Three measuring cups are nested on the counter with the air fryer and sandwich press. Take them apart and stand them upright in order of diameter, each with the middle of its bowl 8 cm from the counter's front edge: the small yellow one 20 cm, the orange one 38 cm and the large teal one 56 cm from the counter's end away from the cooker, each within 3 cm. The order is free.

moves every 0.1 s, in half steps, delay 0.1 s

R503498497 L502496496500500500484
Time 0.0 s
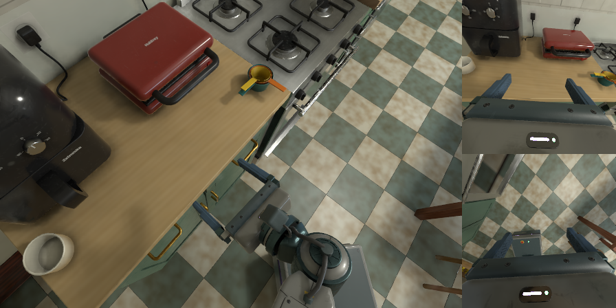C569 R692619368500600500600500510110e700598284 L502611277434541563569499572110e491555172

L507498505
L514502520
L521508532
L529510541500500500484
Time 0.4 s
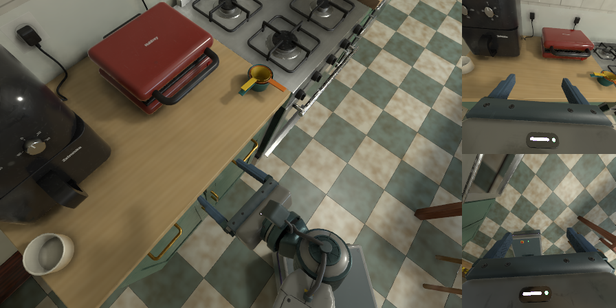C569 R692619368500600500600500510110e700598284 L503612279434541563569499573094e493563169

L538514556499500498500
L547518570499500498484
L555524586497498497500
L563530596495498494484
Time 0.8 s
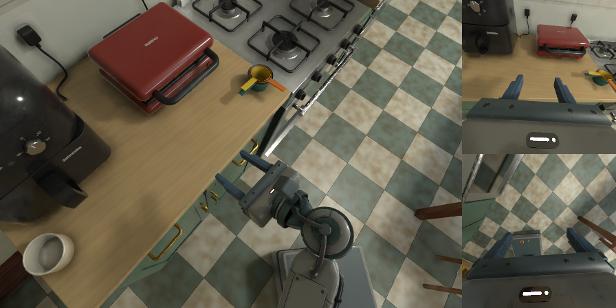C569 R692619367500600500600500510110e700598284 L509615289434542562568499573062e514599168

R502498499 L567532603494498492500
L571532605494498492500
L571532605494498492500
L571530605492498494500
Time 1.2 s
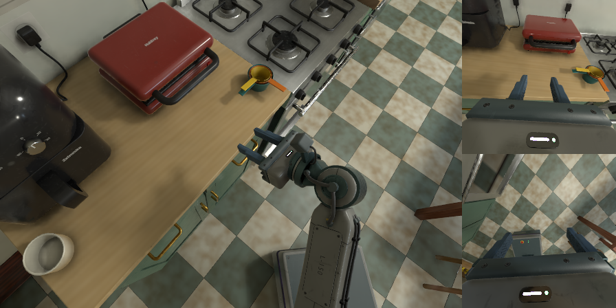C569 R692619368500600500600500510110e700598284 L519621307435547559567499574046e544625187

L568530605492498494500
L568532605494496492500
L568532605494496492500
L568532605494496492500
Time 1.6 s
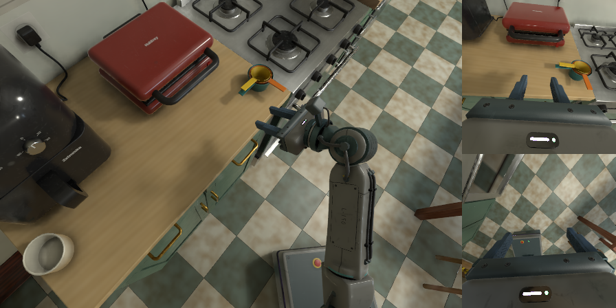C569 R692619368500600500600500510110e700598284 L531627326436553556565500576046e568633209

L567530603494498492500
L567532603494498492500
L563530599495498494500
L560528593496498495500
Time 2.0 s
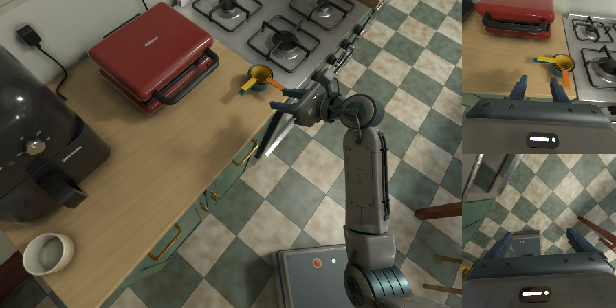C569 R692619368500600500600500510110e700598284 L542633344437558552564500577046e584630227

L553522581
L545518567499500498500
L528510544
L515504521
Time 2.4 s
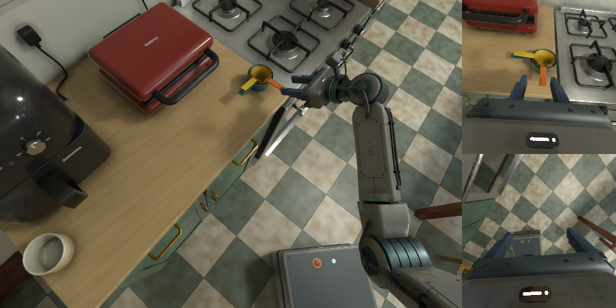C569 R692619368500600500600500510110e700598284 L551638359437560550563501578046e593623243

hold
hold
hold
hold
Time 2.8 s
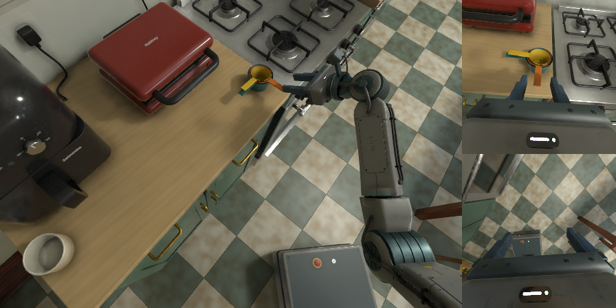C569 R692619367500600500600500510110e700598284 L552638360438560550563500578046e593622243

hold
hold
L497496497
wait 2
L499496496
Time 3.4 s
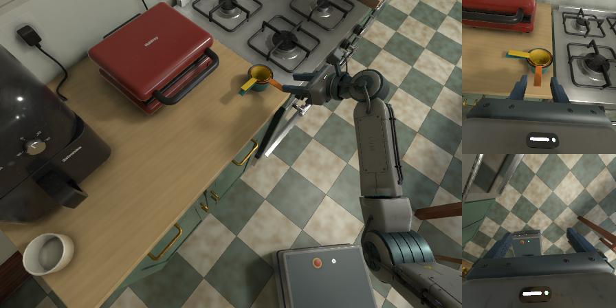C569 R692619368500600500600500510110e700598284 L552638360438560550563500578046e593622243

hold
hold
L488516507
L477534516500502500500
L467548522
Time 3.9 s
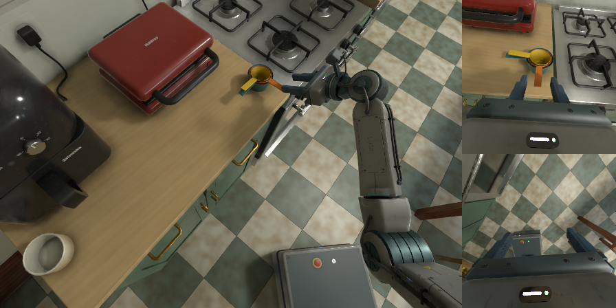C569 R692619367500600500600500510110e700598284 L551639361438560550563500578046e592622243

L465550524500502497500
L472542520
L480532514502502499486
L488518507
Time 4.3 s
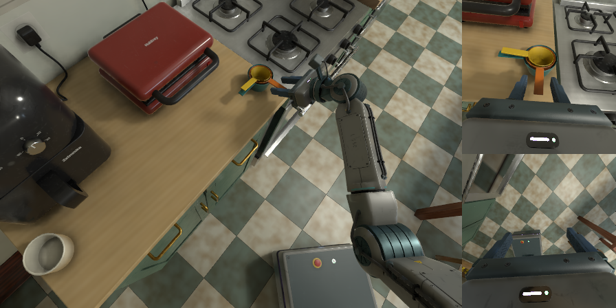C569 R692619368500600500600500510110e700598284 L545648365439560551564500577046e587621246

L494510505
L497504503500500500500
hold
hold
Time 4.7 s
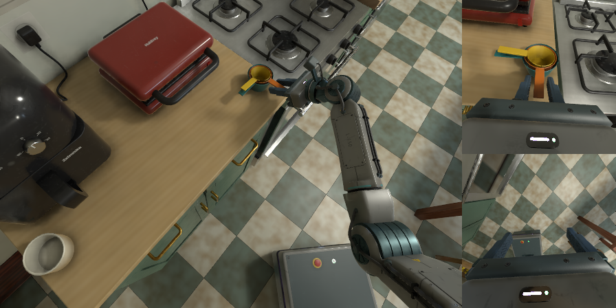C569 R692619367500600500600500510110e700598284 L544650366439560552564500577032e586620247

L500496497500500500468
hold
hold
L500496497
hold
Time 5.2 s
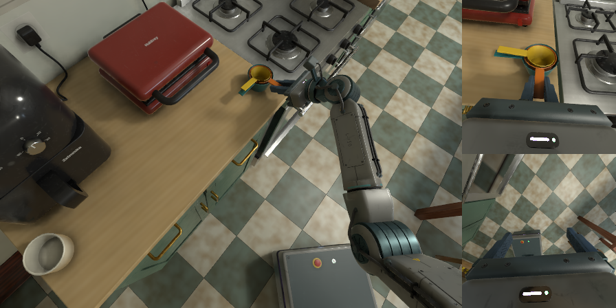C569 R692619368500600500600500510110e700598284 L544650366439560551564500577017e586620247

hold
L500482497
L500464497
L500444497
L499434496
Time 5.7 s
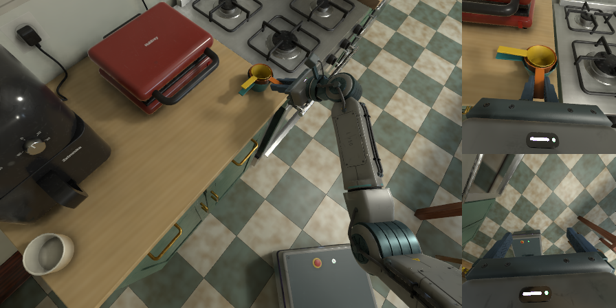C569 R692619368500600500600500510110e700598284 L544647366439560551564500577017e586620247

L495436488
L489448480
L488468482
hold
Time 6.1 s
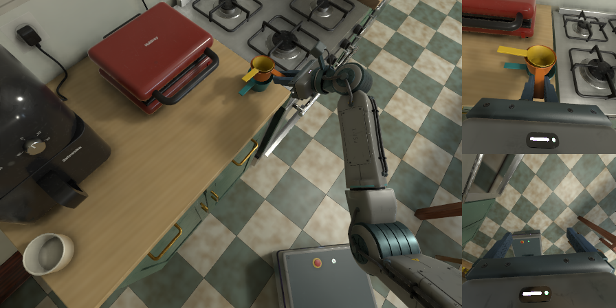C569 R692619368500600500600500510110e700598284 L543637364439560552564500577017e585620247

L496492495
hold
hold
hold
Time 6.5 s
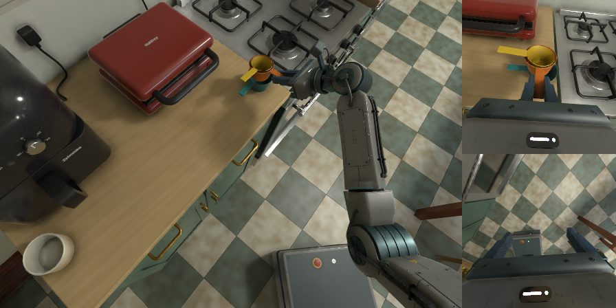C569 R692619368500600500600500510110e700598284 L542636364439560551564500577017e584621246

hold
L502496496
hold
hold
hold
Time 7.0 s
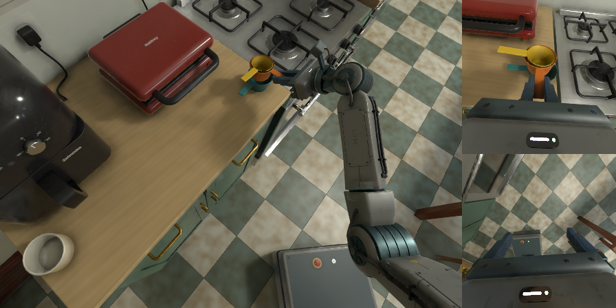C569 R692619368500600500600500510110e700598284 L542636363439560551564500577017e584621246

L483496476
L463498448501498502500
L438502419501494502500
L426504400501490502500
L418504391503486503500
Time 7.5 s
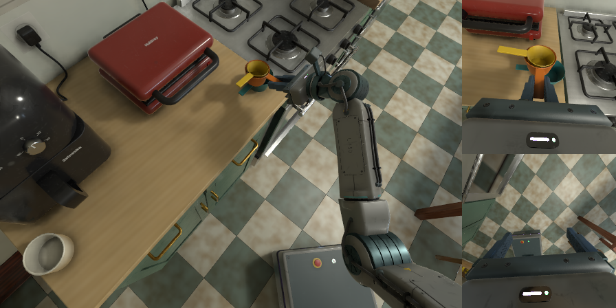C569 R692619368500600500600500510110e700598284 L537637357438560551563500577017e581624240

L416504388501484504500
L416504388501482504500
L416504388501480504500
L417504387501480504500
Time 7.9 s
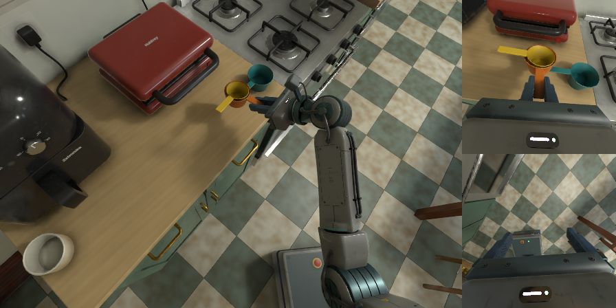C569 R692619367500600500600500510110e700598284 L521638336432558545555500583017e566629221

L416504385501480504500
L416504385501482504500
L416504385501482504500
L417504387503482503500
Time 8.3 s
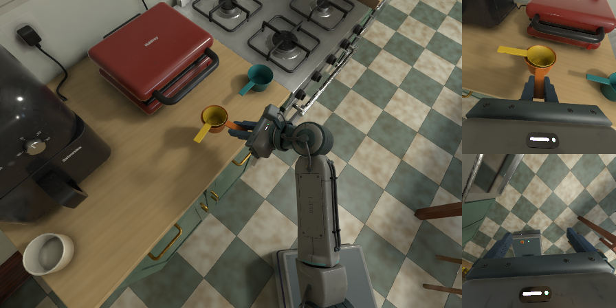C569 R692619368500600500600500510110e700598284 L509639319427557538547500588017e555629209

L419504388503480503500
L422510396501482504500
L430520405501486504500
L446536425
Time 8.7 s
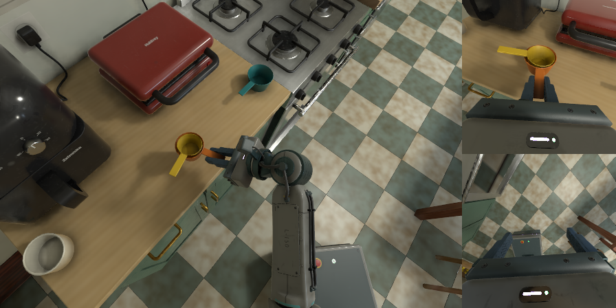C569 R692619367500600500600500510110e700598284 L494641299422555531537500593017e539623193

L464548447501494502500
L483550470
L493542485
L501524494
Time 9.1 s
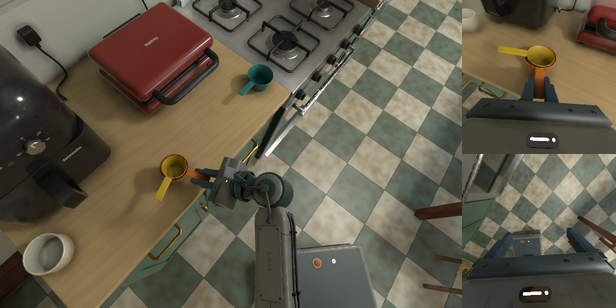C569 R692619367500600500600500510110e700598284 L486649289421554528533500595017e533619183

L500512497500500500521
hold
hold
L503496497
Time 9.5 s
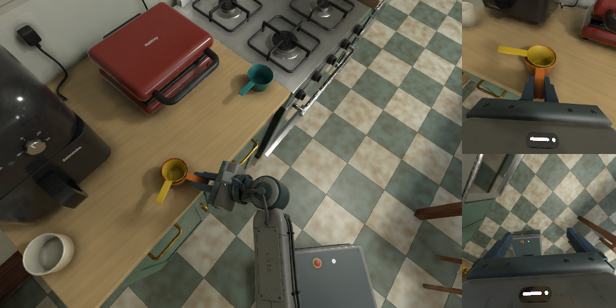C569 R692619368500600500600500510110e700598284 L486653289421554527532500595017e534619183

hold
hold
hold
hold
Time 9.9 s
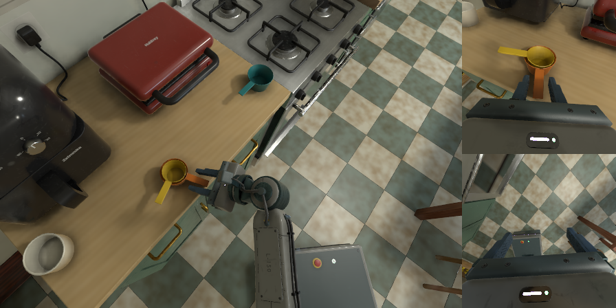C569 R692619367500600500600500510110e700598284 L486653289421554527532500595038e534619183

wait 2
L515470496500500500492
L532444497498502501500
L553428521498506501500
L570434551498512501500
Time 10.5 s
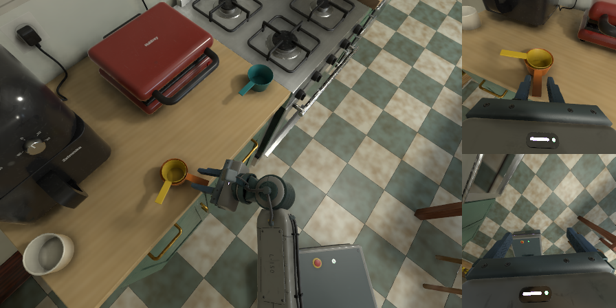C569 R692619367500600500600500510110e700598284 L489647289421554528533500594030e534619182

L579454587497520503500
L580474610495526504500
L579488621494532505500
L579492621494536505500
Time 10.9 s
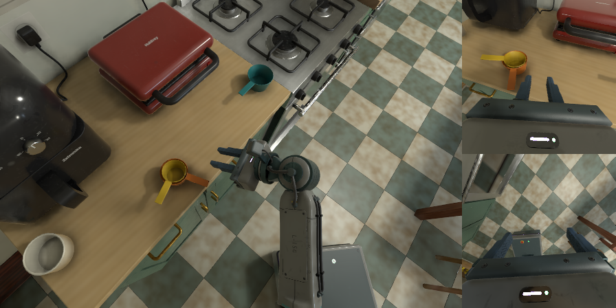C569 R692619367500600500600500510110e700598284 L502641303424554536544503590030e544625192

L579494621494538505500
L579492619494538502500
L580492620494538502500
L580492620494538502500
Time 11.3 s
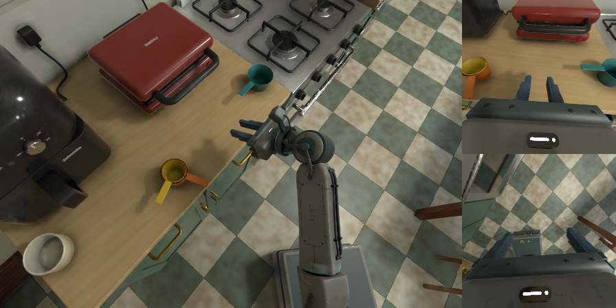C569 R692619367500600500600500510110e700598284 L515640325432554549562508578030e558630208

R502498499 L580494623494538505500
L579494621494538505500
L580494620495538504500
L581494617494538502500
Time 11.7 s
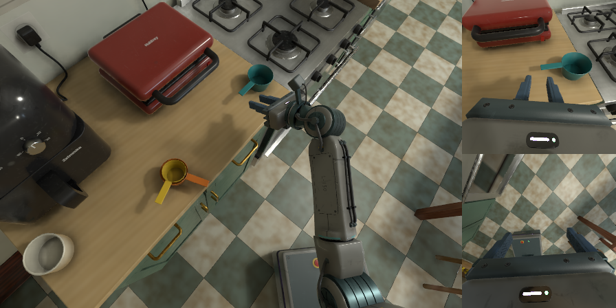C569 R692619368500600500600500510110e700598284 L528639346443555561578513562030e568629223

L577494613494532502500
L571494605496524501500
L559494588498516501500
L549494569
